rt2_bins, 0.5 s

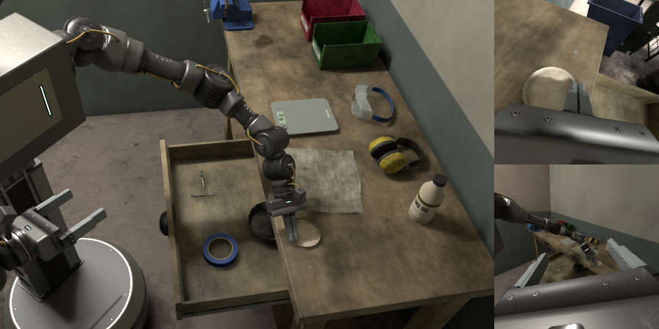R 443 -93 602, 11 99 -7, 94 -8 34, 110. L 724 354 181, 60 -43 -68, -59 -81 -1, 2. Camera 980 -393 1406, -32 56 -77, 82 57 6

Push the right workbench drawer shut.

0 128 128 128 128 128 128 0 128 128 128 127 127 128 209
